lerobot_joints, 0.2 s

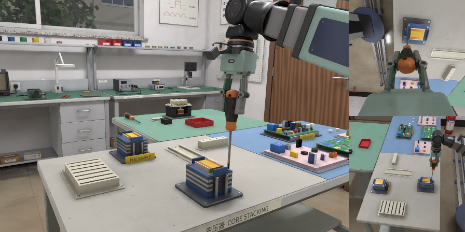R joints 1 108 28 28 6 -109 -96, 538 18 234, -1 11 -99, 99 13 0, 32. Torso joints 611. Base. Camera 25 510 343, 83 -52 -19, -53 -85 2
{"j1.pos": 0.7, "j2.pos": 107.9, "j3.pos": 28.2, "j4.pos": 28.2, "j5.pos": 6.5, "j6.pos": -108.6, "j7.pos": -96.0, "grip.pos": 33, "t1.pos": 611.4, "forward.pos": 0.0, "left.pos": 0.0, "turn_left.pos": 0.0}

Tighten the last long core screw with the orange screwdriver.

{"j1.pos": 0.5, "j2.pos": 107.9, "j3.pos": 20.2, "j4.pos": 20.2, "j5.pos": 5.6, "j6.pos": -105.0, "j7.pos": -61.6, "grip.pos": 0, "t1.pos": 610.7, "forward.pos": 0.0, "left.pos": -0.1, "turn_left.pos": 0.0}
